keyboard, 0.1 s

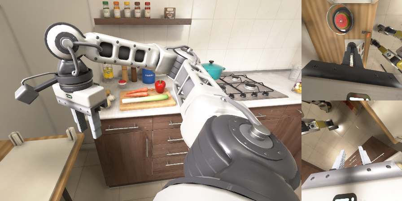R -156 239 275, 0 100 0, -88 0 47, 41. L -499 245 -10, 0 100 0, 100 0 -9, 9. Base. Head -62 29. Camera 1375, 0 49 87, 100 0 0

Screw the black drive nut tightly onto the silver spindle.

L> x9 B 2 0 -0.4
